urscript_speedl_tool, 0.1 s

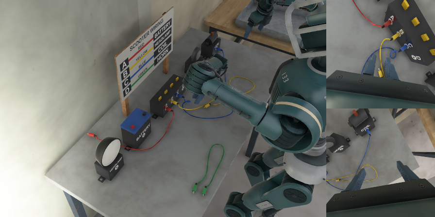R 424 911 1343, -13 98 17, 79 0 61, 88. L 141 1048 1030, -36 93 -6, -18 -1 98, 26. Base. Camera 1133, 0 73 68, 100 0 0

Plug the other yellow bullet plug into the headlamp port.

speedl(in_tool([0.000, 0.000, 0.000, 0.00, 0.00, 0.00]), a=5) # right
rq_move(50) # right
speedl(in_tool([-0.082, -0.023, 0.000, 0.27, 0.05, -0.60]), a=5) # left
rq_move(196) # left
set_base([0.000, 0.000, 0.00])
